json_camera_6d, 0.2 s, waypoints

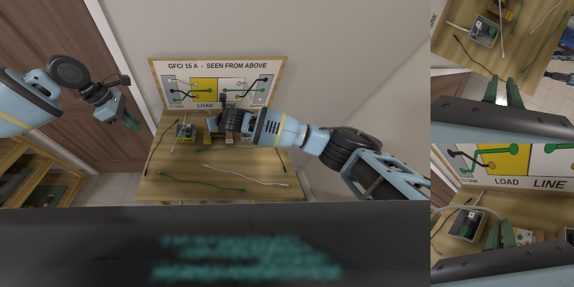R -11 -104 656, -33 -15 93, 90 -34 26, 7. L -277 -64 506, 34 51 79, 22 77 -59, 18. Base. Head -1 52. Camera 557, 0 -61 -79
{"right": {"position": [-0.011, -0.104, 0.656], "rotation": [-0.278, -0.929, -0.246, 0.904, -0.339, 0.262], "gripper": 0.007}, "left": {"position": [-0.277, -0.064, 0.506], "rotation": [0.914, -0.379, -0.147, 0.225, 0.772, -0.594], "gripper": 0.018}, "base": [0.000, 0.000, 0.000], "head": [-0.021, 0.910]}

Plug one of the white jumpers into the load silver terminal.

{"right": {"position": [-0.012, -0.096, 0.665], "rotation": [-0.282, -0.927, -0.248, 0.900, -0.345, 0.266], "gripper": 0.000}, "left": {"position": [-0.277, -0.064, 0.506], "rotation": [0.914, -0.379, -0.147, 0.225, 0.772, -0.594], "gripper": 0.018}, "base": [0.000, 0.000, 0.000], "head": [-0.022, 0.910]}
